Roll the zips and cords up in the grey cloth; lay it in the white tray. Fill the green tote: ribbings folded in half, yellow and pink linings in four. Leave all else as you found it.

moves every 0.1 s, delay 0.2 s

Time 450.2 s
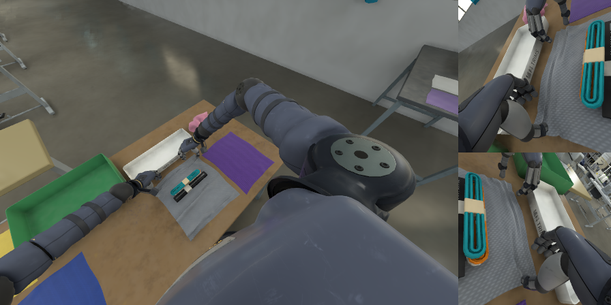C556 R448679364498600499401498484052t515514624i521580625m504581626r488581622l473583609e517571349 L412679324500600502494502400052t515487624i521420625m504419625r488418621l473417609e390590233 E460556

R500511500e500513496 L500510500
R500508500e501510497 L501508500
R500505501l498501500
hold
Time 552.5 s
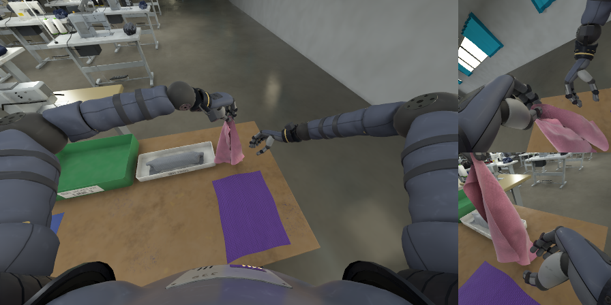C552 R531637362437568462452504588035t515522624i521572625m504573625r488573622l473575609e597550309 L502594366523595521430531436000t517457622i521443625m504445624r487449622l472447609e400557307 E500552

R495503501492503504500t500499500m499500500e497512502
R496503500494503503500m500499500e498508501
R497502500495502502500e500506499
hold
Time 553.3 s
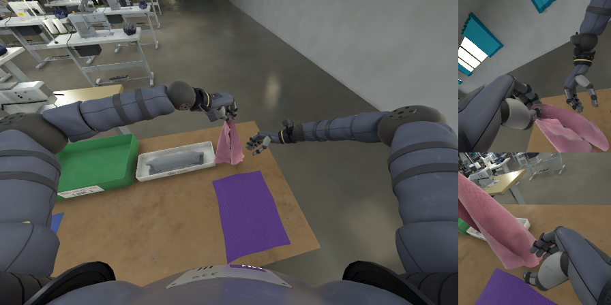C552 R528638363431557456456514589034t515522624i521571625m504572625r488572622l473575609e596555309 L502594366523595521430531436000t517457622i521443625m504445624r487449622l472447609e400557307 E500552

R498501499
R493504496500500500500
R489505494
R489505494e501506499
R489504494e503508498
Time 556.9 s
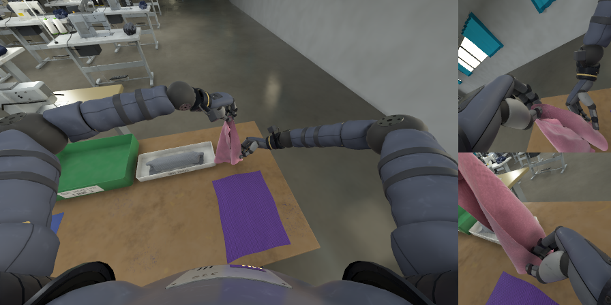C552 R514642359430557456456514589001t515537625i521554626m504553626r488552622l472555609e594561310 L502594366523595521430531436000t517457622i521443625m504445624r487449622l472447609e400557307 E500552

Rt500507499i500494498m500495499l500495500
Rt500509499
Rt500512496i499493497
Rt501519493i499490496m501493496
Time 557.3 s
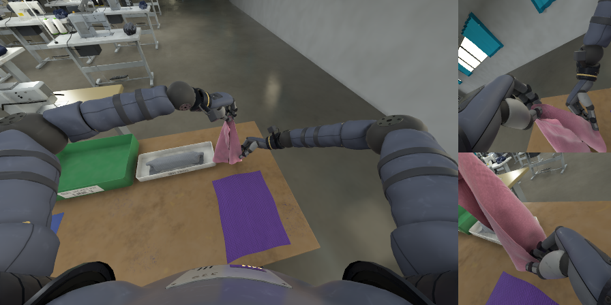C552 R514642359430557456456514589000t515538626i521551626m504551627r488547622l472549609e594561310 L502594366523595521430531436000t517457622i521443625m504445624r487449622l472447609e400557307 E500552

Rt502525489i498486495m501491495
hold
hold
hold
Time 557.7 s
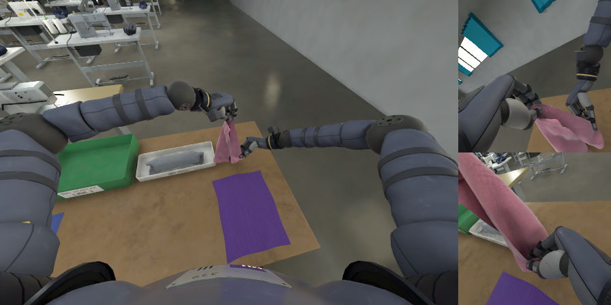C552 R514642359430557456456514589000t515541625i520551626m504548625r488547622l472549609e594561310 L502594366523595521430531436000t517457622i521443625m504445624r487449622l472447609e400557307 E500552

hold
hold
hold
hold
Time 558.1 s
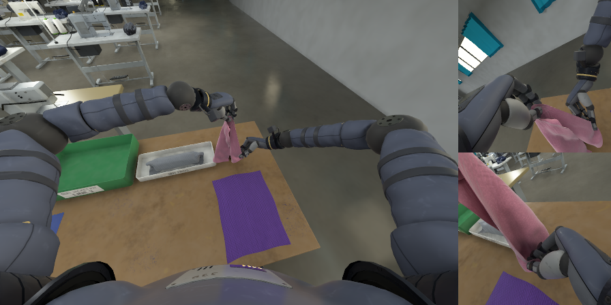C552 R514642359430557456456514589000t515541625i519550626m504548625r488547622l472549609e594561310 L502594366523595521430531436000t517457622i521443625m504445624r487449622l472447609e400557307 E500552

hold
R503496500501500500500 L499497498
R507492499502500499500 L498495496
R512486498503500499500 L497492493
R516481497504501498500 L496490490
R515475495506501497500 L492487487
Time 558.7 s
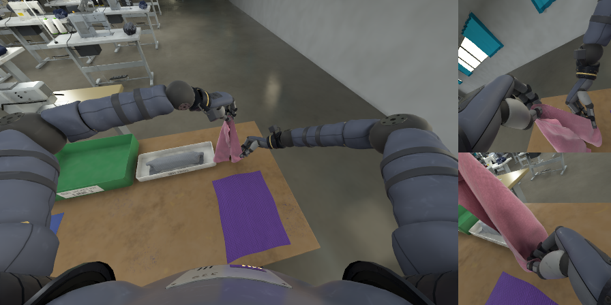C552 R516640358431558457456513589000t514541625i519550626m504548625r488547622l472549609e597558308 L501593364523595521430531436000t517457622i521443625m504445624r487449622l472447609e399556306 E500552

R512471492508500496500 L489486484
R508468490508501496500 L486486481
R504467489508501495500 L483488480499501500500
R502467488508501494500 L479490479499502501500
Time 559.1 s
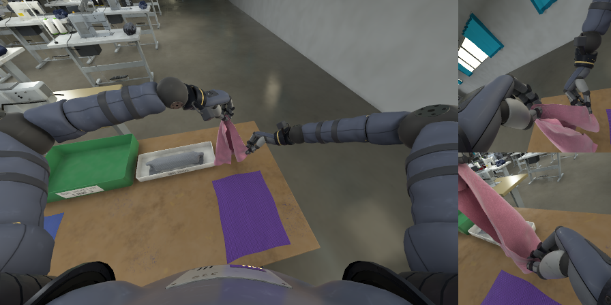C552 R522630356433565464457506590000t514541625i519550626m504548625r488547622l472549609e605547303 L497587359523595521430531436000t517457622i521443625m504445624r487449622l472447609e394554302 E500552

R502468488508501494500 L477491478499503501500e477491480
R502470489508502494500 L476494478e477492478
R500472489508502495500 L475497478499502501500
R494473488507501495500 L474500479
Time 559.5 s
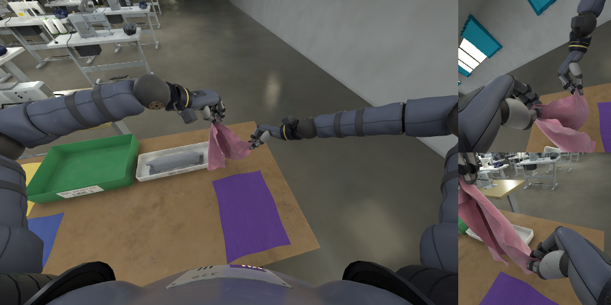C552 R524616352438574474460499592000t514541625i519550626m504548625r488547622l472549609e611534297 L489583350523595520428530438000t517457622i521443625m504445624r487449622l472447609e384550294 E500552

R488475488507501495500 L474500480499502501500
R483477487506502495500 L473501481
R479479487506502495500 L472501482499501501500
R477481487505501496500 L472502482498501502500
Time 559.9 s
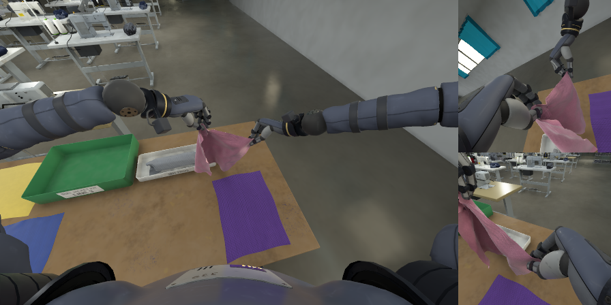C552 R521605347444581484462491592000t514541625i519550626m504548625r488547622l472549609e610523294 L477583341522596518426529439000t517457622i521443625m504445624r487449622l472447609e375550282 E500552

R476483487505501497500 L471502483
R475485489505502497500e479481505 L471502485499502501500
R474487490504502497500e478483506 L471503486499502501500
R473488490504502497500e479488507 L470504486
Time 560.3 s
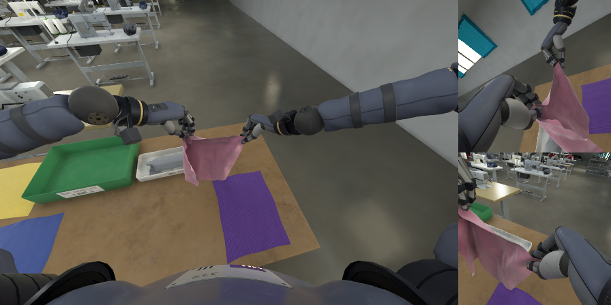C552 R511598342448585492464486592000t514541625i519550626m504548625r488547622l472549609e603515295 L465584333520596517425526440000t517457622i521443625m504445624r487449622l472447609e368551268 E500552

R472489490504502497500e480493509 L469504487499501501500
R471490490504502497500e479495511 L469504487499501501500
R470492489503502498500e474494511 L470505488499501501500
R469493490503501498500 L470505489499501501500
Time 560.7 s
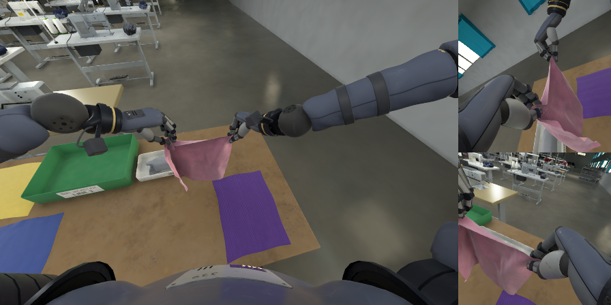C552 R500593338452588499466483592000t514541625i519550626m504548625r488547622l472549609e594510299 L452585328520597515423525441000t517457622i521443625m504445624r487449622l472447609e363550253 E500552

R469494490503501498500 L469504489499501501500
R469496490502501499500 L468504489499501501500
R469498490502501499500e467496509 L468504489499502501500
R470499491502501499500e468499509 L469504489
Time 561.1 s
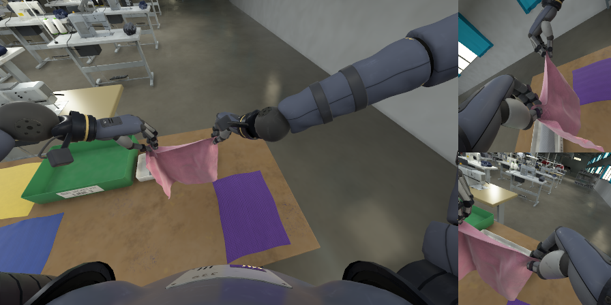C552 R485590334455589504467480592000t514541625i519550626m504548625r488547622l472549609e581507303 L437587322519597514422523442000t517457622i521443625m504445624r487449622l472447609e362550239 E500552

R470500491502500499500e474509512 L469503490499501501500
R470501491502500499500e480518515 L470503490499501501500
R472501492502500500500e482523515 L471503492500502501500
R476501493502500500500e485522513 L475503493
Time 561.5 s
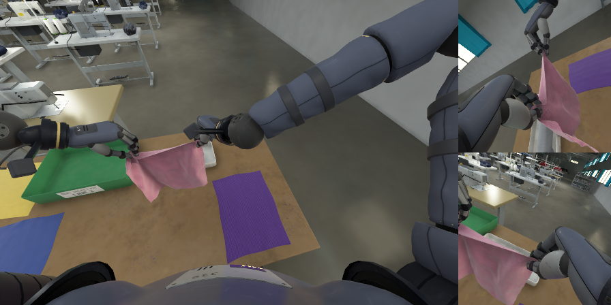C552 R473590330457590506467478592000t514541625i519550626m504548625r488547622l472549609e569510308 L425589318518598513421522443000t517457622i521443625m504446624r487449622l472447609e362549228 E500552

R480501494 L480502494499501501500
R485500495 L485501495
R490500496 L489501496
R495500498
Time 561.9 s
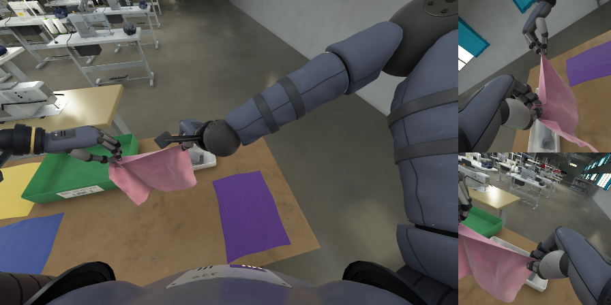C552 R463590327457590508467476592000t514541625i519550626m504548625r488547622l472549609e562516311 L415590315517598512419521445000t517457622i521443625m504446624r487449622l472447609e363549223 E500552

hold
hold
hold
L500500500
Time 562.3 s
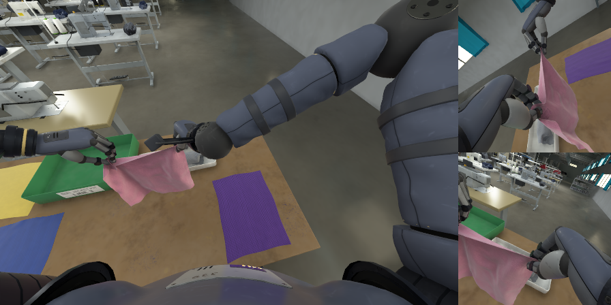C552 R461590327457590508468476592000t514541625i519550626m504548625r488547622l472549609e561516312 L413590314517598512419521444000t517457622i521443625m504446624r487449622l472447609e363549222 E500552

hold
hold
hold
hold
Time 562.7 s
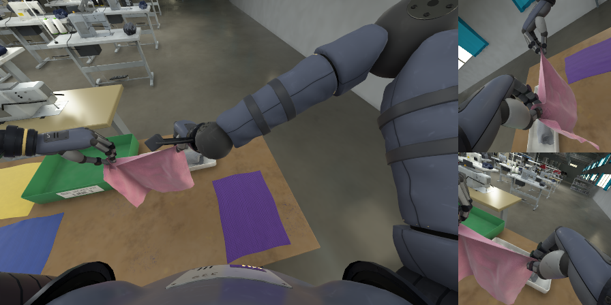C552 R461590327457590508468476592000t514541625i519550626m504548625r488547622l472549609e561516312 L413590314517598512419521445000t517457622i521443625m504446624r487449622l472447609e363549222 E500552

hold
hold
hold
hold
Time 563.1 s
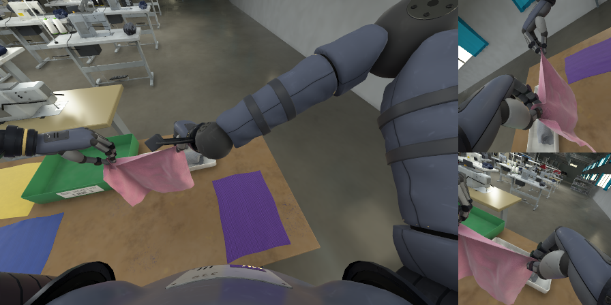C552 R461590327457590508468476592000t514541625i519550626m504548625r488547622l472549609e561516312 L413590314517598512419521444000t517457622i521443625m504446624r487449622l472447609e363549222 E500552

hold
hold
hold
hold
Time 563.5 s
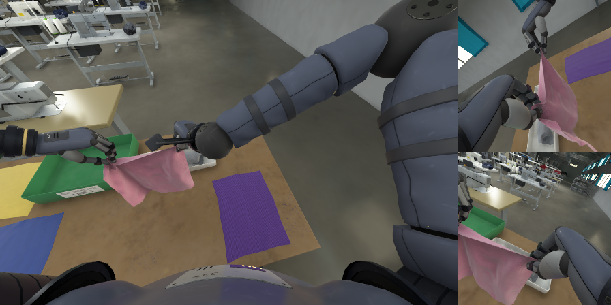C552 R461590327457590508468476592000t514541625i519550626m504548625r488547622l472549609e561516312 L413590314517598512419521444000t517457622i521443625m504446624r487449622l472447609e363549222 E500552

hold
hold
hold
hold
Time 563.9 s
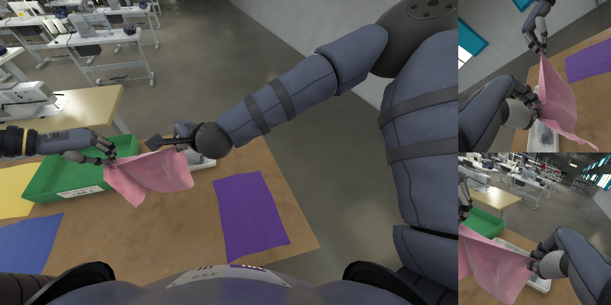C552 R461590327457590508468476592000t514541625i519550626m504548625r488547622l472549609e561516312 L413590314517598512419521444000t517457622i521443625m504446624r487449622l472447609e363549222 E500552

hold
hold
hold
hold
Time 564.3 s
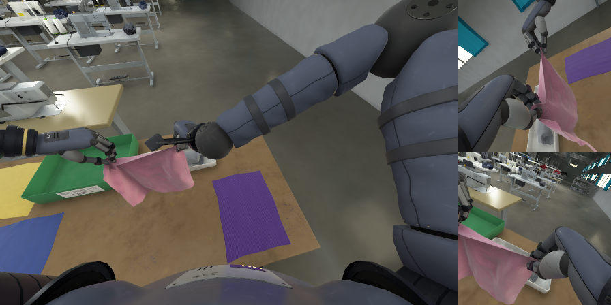C552 R461590327457590508468476592000t514541625i519550626m504548625r488547622l472549609e561516312 L413590314517598512419521444000t517457622i521443625m504446624r487449622l472447609e363549222 E500552

R499500495 L498500499500502500500
R497501490499501500500 L497500498499504501500
R495502485498501499500 L495501496499505502500
R494503481498501499500e486496498 L493502495499507503500
R494502478498502499500 L492502493498508503500
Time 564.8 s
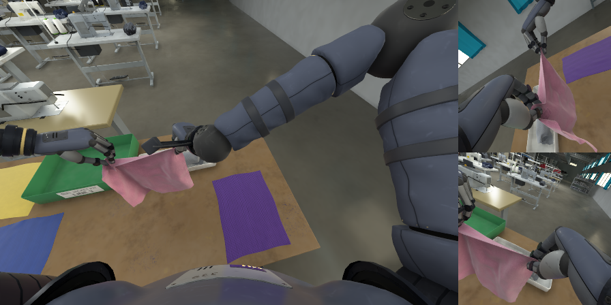C552 R460591323458590507468478592000t514541625i519550626m504548625r488547622l472549609e559516312 L412590314516598510417519448000t517457622i521443625m504446624r487449622l472447609e363549222 E500552

R495502477498502499500 L493502492498508503500
R495503478498501499500 L493503492498508503500
R496504479497501499500 L495504491498509504500
R496503479497501499500e488507502 L496504491498509504500
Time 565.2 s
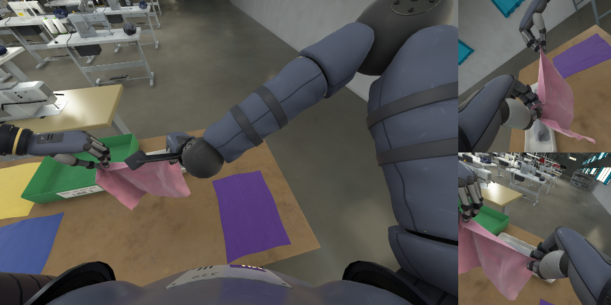C552 R458592314459591506470481593000t514541625i519550626m504548625r488547622l472549609e552516311 L408591310513599506410514458000t517457622i521443625m504446624r487449622l472447609e363549224 E500552

R497504480497501499500e491514505 L496504490499508504500
R497504480497501499500e493520508 L496504490499508504500
R498504480497501499500e493523508 L497504489499508504500e500504500
R499505481498502500500e492524507 L498504488499508504500
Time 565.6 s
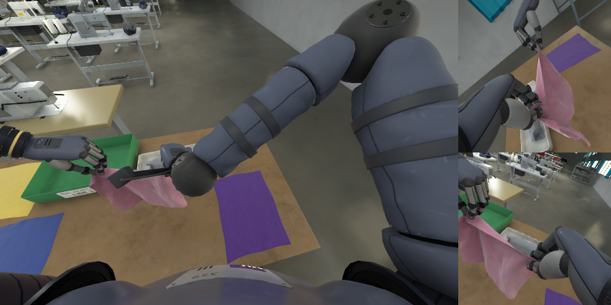C552 R456594305460592502471486595000t514541625i519550626m504548625r488547622l472549609e548521313 L406594306508600503405508469000t517457622i521443625m504446624r487449622l472447609e363549224 E500552

R499505482497502500500e494525507 L498505487499508504500
R499505482497501499500e493526506 L499506485498508504500
R500506482497501499500e492528505 L500505483498508504500
R501507483497501499500e494528505 L501506482499508504500t500487495
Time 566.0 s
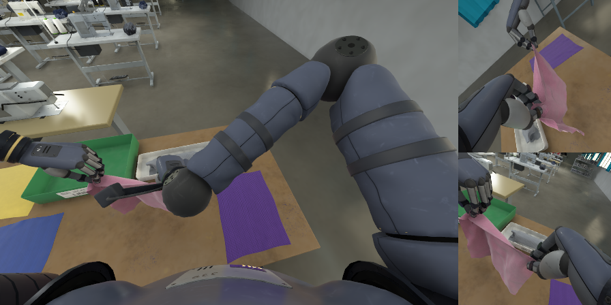C552 R456596297461592499474490596000t514541625i519551626m504548625r488547622l472549609e545531316 L405596300502600500402502481000t517457622i521442625m504445625r487449622l472447609e363550223 E500552

R501506484497501499500e493527503 L501506482500508504500
R501505486497501499500e493522501 L501506483500507504500
R501505488e495518501 L501505484499506504500
R501504491498500500500e495515499 L502504488499505503500t500487494
